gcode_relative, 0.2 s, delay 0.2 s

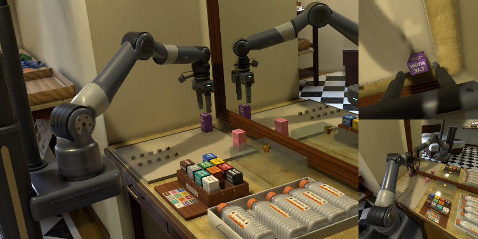R 667 205 109, 0 0 -100, 7 100 0, 63. Base. Camera -308 -1479 700, 43 85 -31, 87 -48 -10

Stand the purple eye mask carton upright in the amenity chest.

G91 G1 X0.5 Y-0.4 Z-15.1
